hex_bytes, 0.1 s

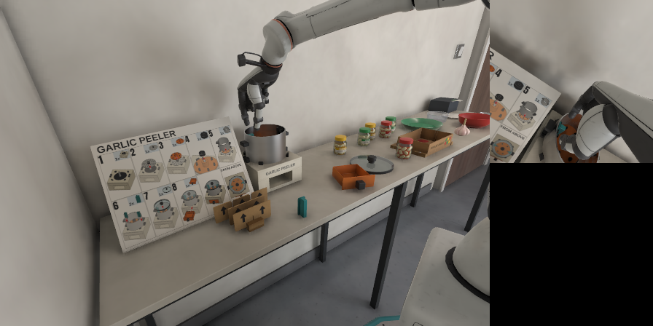R 5 221 796, -5 100 1, -47 -3 88, 25, tips 21 34 177, 22 99 178, 9 62 100, -14 58 88, -31 57 80. Base. Camera 463, -4 42 91, 100 8 0

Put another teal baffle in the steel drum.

82B7657E080F8076BDCF980080080080080080080080080080180080F800800800800800800
